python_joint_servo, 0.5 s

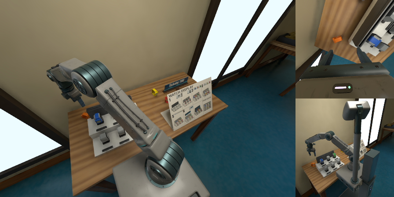R joints -26 46 3 69 -2 66 88, 619 296 234, 0 0 -100, -85 -53 0, 76. Torso joints 598. Base. Camera -7 113 788, 59 -32 -74, -47 -88 0
arm.servo_j([-0.457, 0.797, 0.055, 1.199, -0.043, 1.151, 1.529])
arm.gripper.move(0.076)
torso.move(0.598)
base.move(0.000, 0.000, 0.000)

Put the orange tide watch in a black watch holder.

arm.servo_j([-0.458, 1.058, 0.079, 1.029, -0.080, 1.058, 1.361])
